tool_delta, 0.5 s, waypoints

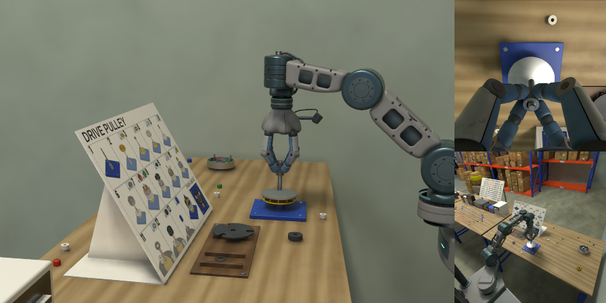R 150 341 1434, 1 100 0, -80 1 -60, 15, tips 0 -16 157, 18 0 157, 0 19 157, -17 0 157. Base. Camera 473, 0 21 98, 100 -1 0

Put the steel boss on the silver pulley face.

R500500542500500500485t500511495i485500492m500484492r515500492 B500500500
